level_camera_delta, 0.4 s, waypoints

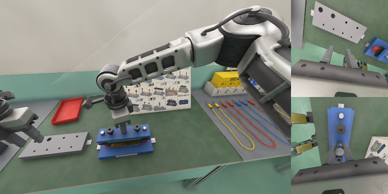R -88 332 232, 0 100 0, -39 0 92, 24. L -381 319 167, 0 100 0, 96 0 29, 39. Base. Camera 476, 0 62 78, 100 0 0

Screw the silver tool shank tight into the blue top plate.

R500498500500494500515 L500500500 B500500500
